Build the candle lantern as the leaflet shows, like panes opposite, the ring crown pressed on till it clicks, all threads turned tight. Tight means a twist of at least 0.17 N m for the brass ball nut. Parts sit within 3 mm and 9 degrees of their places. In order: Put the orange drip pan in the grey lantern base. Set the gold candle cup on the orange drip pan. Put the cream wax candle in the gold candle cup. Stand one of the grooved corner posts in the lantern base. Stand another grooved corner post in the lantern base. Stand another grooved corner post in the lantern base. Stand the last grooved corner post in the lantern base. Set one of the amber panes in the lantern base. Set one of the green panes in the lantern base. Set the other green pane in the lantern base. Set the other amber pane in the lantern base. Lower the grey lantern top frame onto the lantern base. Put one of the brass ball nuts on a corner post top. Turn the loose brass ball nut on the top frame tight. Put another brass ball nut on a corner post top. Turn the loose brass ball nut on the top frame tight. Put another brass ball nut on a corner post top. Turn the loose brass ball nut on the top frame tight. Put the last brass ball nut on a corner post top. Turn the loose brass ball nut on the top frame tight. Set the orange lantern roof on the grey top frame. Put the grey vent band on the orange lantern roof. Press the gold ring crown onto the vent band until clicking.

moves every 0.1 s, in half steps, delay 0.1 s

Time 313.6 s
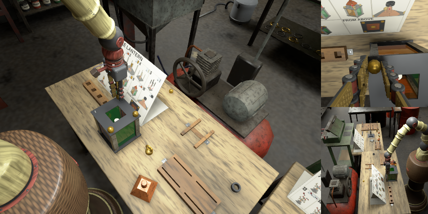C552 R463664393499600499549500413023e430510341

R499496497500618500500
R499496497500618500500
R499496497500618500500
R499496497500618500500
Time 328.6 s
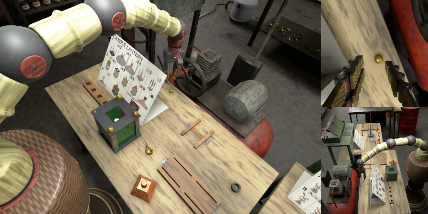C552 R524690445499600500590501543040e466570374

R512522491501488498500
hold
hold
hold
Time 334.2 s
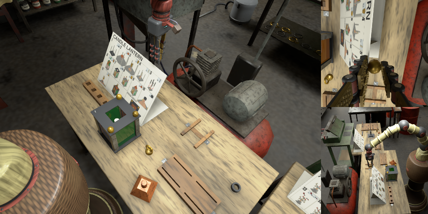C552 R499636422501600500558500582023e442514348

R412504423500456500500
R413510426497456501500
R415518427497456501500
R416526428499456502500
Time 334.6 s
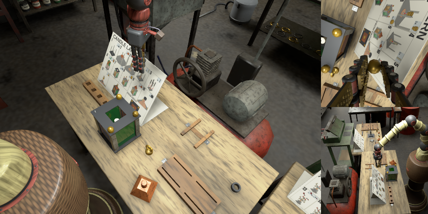C552 R482638407501600500530499595023e432505338

R417532426499456502500
R417532426499458502500
R417532426499460502500
R416532428499462502500
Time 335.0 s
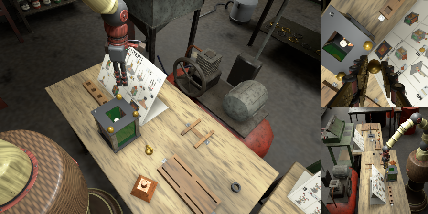C552 R465645393501600500501500600023e424501330

R418532429500466500500
R418534429500468500500
R422538430499472502500
R428542436499478502500
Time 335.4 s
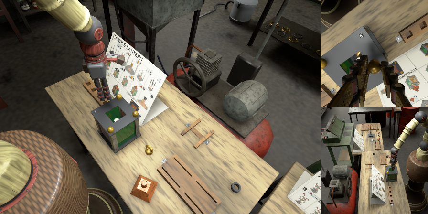C552 R448653379502600500478500597023e417499324

R450542455499486502500
R471538473
R491522488499498502500
hold
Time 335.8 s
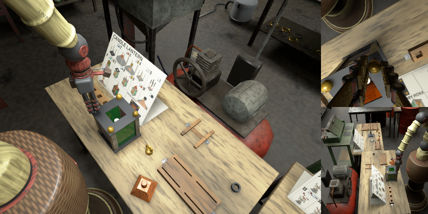C552 R440661373501600500471500596023e416501326

hold
R500496496
hold
R501500498
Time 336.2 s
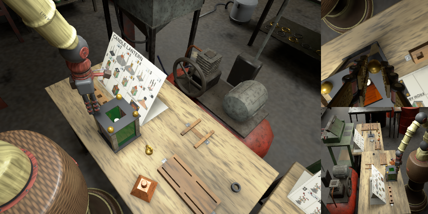C552 R440661372501600500471500596023e416501326

R501502498
R501504498
R501506498
R499506497
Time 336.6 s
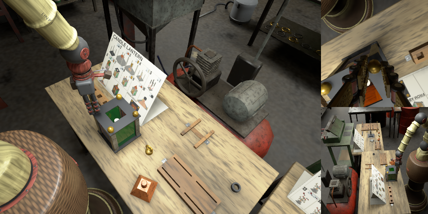C552 R441663373501600500471501596023e417502327

R499506497
R500504496
hold
hold
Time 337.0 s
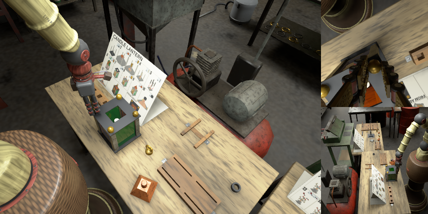C552 R440664373501600500471500596023e417503328

hold
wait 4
R502496496501544498500
R502496496501590498500
R502498496500614500500
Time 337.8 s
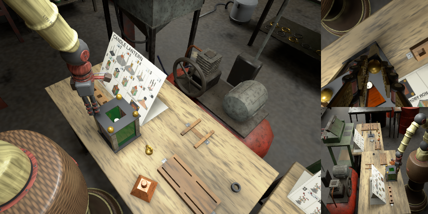C552 R440664373501600500499500600023e417503328

R502498496500616500500
R502498496498616499500
R502498496498616499500
R501498498500616500500
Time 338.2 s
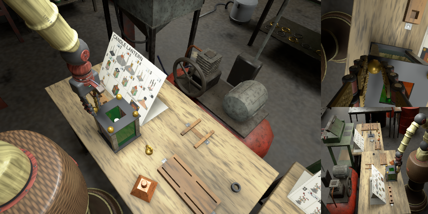C552 R440664373501600499572500570023e417503328

R501498498500616500500
R501498498500616500500
R503498499500616500500
R503498499500616500500
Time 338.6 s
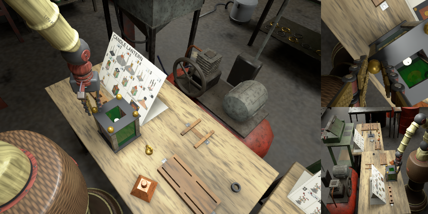C552 R440664373500600499600500497023e418503328

R503498499500616500500
R503498499501616498500
R503498499501616498500
R503498499501616498500
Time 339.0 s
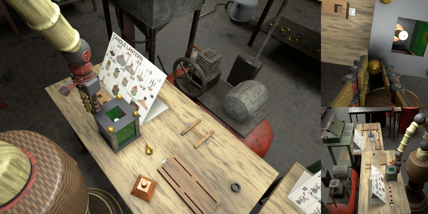C552 R440664373499600499567500426023e418503328

R504498500500616500500
R505498498500616500500
R504498497501616498500
R504498497501616498500
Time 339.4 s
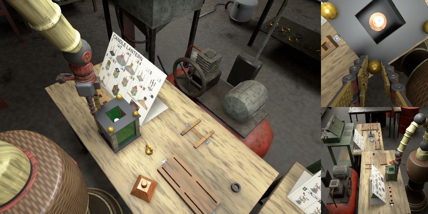C552 R440664373498600500493500400023e418503328

R503498499499616497500
R503498499498616499500
R503498499499616497500
R504498497501616498500
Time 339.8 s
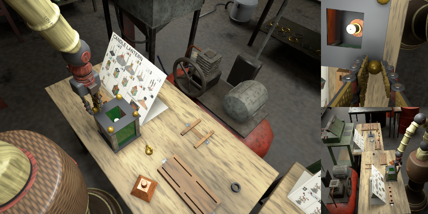C552 R440664373499600500423500436023e418503329

R504498497501616498500
R505498498501616498500
R505496498499608497500
R505496498501572498500
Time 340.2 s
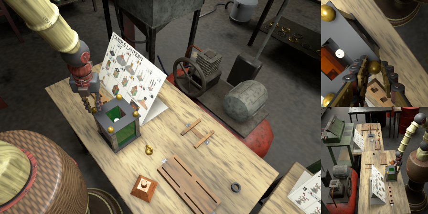C552 R440664373500600501400500509023e418502329

hold
R505496498501506498500
hold
hold
hold
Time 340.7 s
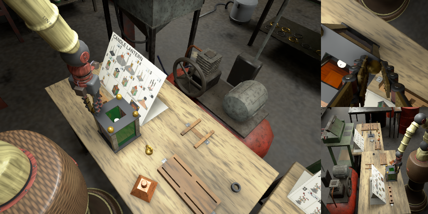C552 R440664373500600501402500522023e418502328

R501496498500500500500
hold
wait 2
R499496497
hold
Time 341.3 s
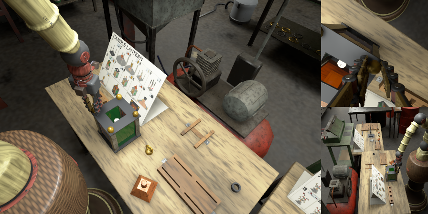C552 R440664373500600501403500522023e418502328

hold
hold
R502498496500496500510
R504498497500486500508
